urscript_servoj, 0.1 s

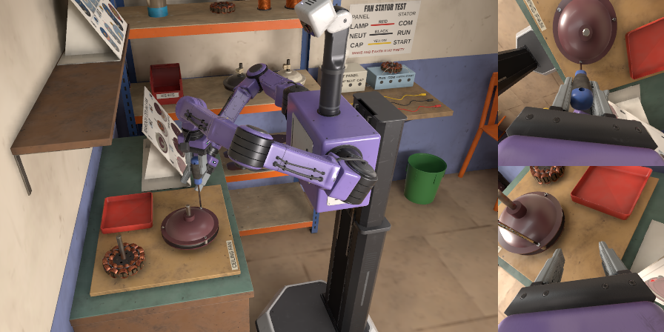R joints 93 82 64 133 41 37 23, 466 -204 88, 57 42 -71, 59 -81 0, 66. L joints 116 1 75 81 90 96 102, 446 -96 224, -1 -2 -100, 83 -56 1, 34. Torso joints 735. Base. Camera 510 1072 988, -17 -82 -55, -98 21 -1
servoj([1.6196, 1.4319, 1.1219, 2.3287, 0.7209, 0.6497, 0.3993]) # right
rq_move(75) # right
servoj([2.0316, 0.0113, 1.3038, 1.4154, 1.5777, 1.6705, 1.7743]) # left
rq_move(164) # left
set_torso([0.735])
set_base([0.000, 0.000, 0.0000])

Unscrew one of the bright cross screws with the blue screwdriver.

servoj([1.6191, 1.4324, 1.1216, 2.3292, 0.7195, 0.6491, 0.4002]) # right
servoj([2.0286, 0.0051, 1.3055, 1.4041, 1.5772, 1.6869, 1.1349]) # left
rq_move(255) # left
set_base([0.000, 0.000, -0.0004])
